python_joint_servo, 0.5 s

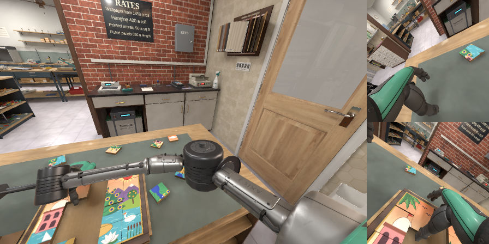R joints 85 -5 -91 77 31 -77 91, 537 192 44, 17 12 -98, 99 0 17, 94, tips 15 -8 124, 24 101 125, 6 101 125, -10 40 64, -21 39 58. L joints 106 70 -105 82 69 -54 43, 600 478 83, -1 1 -100, -92 -38 1, 72, tips 15 -3 124, 23 -90 126, 6 -91 125, -10 -40 66, -22 -39 59. Torso joints 237. Base. Camera 147 -34 467, 82 -34 -47, -36 -93 5
right.servo_j([1.480, -0.084, -1.596, 1.344, 0.543, -1.336, 1.588])
right.gripper.move(0.094)
right.move_thumb(0.015, -0.008, 0.124)
right.move_index(0.024, 0.101, 0.125)
right.move_middle(0.006, 0.101, 0.125)
right.move_ring(-0.010, 0.040, 0.064)
right.move_little(-0.021, 0.039, 0.058)
left.servo_j([1.844, 1.223, -1.827, 1.432, 1.205, -0.950, 0.751])
left.gripper.move(0.072)
left.move_thumb(0.015, -0.003, 0.124)
left.move_index(0.023, -0.090, 0.126)
left.move_middle(0.006, -0.091, 0.125)
left.move_ring(-0.010, -0.040, 0.066)
left.move_little(-0.022, -0.039, 0.059)
torso.move(0.237)
base.move(0.000, 0.000, 0.000)

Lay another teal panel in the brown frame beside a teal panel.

right.servo_j([1.482, -0.075, -1.591, 1.376, 0.540, -1.357, 1.597])
right.gripper.move(0.077)
right.move_thumb(0.015, 0.003, 0.124)
right.move_index(0.024, 0.091, 0.126)
right.move_middle(0.006, 0.095, 0.126)
right.move_ring(-0.010, 0.040, 0.066)
right.move_little(-0.021, 0.039, 0.059)
left.servo_j([1.835, 1.177, -1.826, 1.407, 1.192, -0.960, 0.773])
left.move_thumb(0.015, -0.004, 0.124)
left.move_middle(0.006, -0.090, 0.125)
